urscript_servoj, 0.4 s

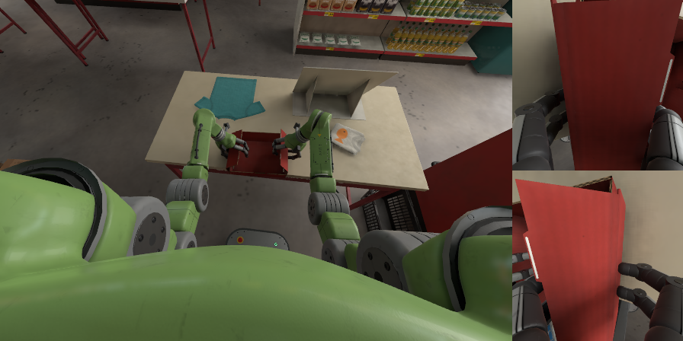R joints -4 2 41 59 161 124 -128, 526 -67 57, -2 41 -91, 4 -91 -41, 50, tips 18 -32 131, 18 34 130, -18 33 131, -18 -32 131. L joints 8 -8 62 37 64 -115 122, 515 143 34, 0 -45 -89, 0 -89 45, 74, tips 19 45 147, 18 -45 146, -18 -45 146, -18 46 146. Torso joints 744. Base. Camera 91 7 768, 42 5 -91, 11 -99 0
servoj([-0.0626, 0.0272, 0.7153, 1.0234, 2.8161, 2.1634, -2.2276]) # right
rq_move(155) # right
set_thumb([0.018, -0.032, 0.131]) # right
set_index([0.018, 0.034, 0.130]) # right
set_middle([-0.018, 0.033, 0.131]) # right
set_ring([-0.018, -0.032, 0.131]) # right
servoj([0.1334, -0.1446, 1.0759, 0.6483, 1.1256, -2.0035, 2.1222]) # left
rq_move(105) # left
set_thumb([0.019, 0.045, 0.147]) # left
set_index([0.018, -0.045, 0.146]) # left
set_middle([-0.018, -0.045, 0.146]) # left
set_ring([-0.018, 0.046, 0.146]) # left
set_torso([0.744])
set_base([0.000, 0.000, 0.0000])

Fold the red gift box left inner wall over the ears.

servoj([0.0697, 0.0453, 0.7140, 0.9961, 2.8561, 2.2438, -2.3908]) # right
rq_move(173) # right
set_thumb([0.018, -0.025, 0.130]) # right
set_index([0.018, 0.029, 0.130]) # right
set_middle([-0.018, 0.029, 0.130]) # right
set_ring([-0.018, -0.025, 0.130]) # right
servoj([0.1388, -0.1390, 1.0626, 0.6327, 1.1384, -1.9873, 2.0979]) # left
rq_move(103) # left
set_index([0.018, -0.046, 0.147]) # left
set_middle([-0.018, -0.053, 0.147]) # left
set_ring([-0.018, 0.045, 0.146]) # left
set_torso([0.741])
set_base([0.000, 0.000, 0.0002])
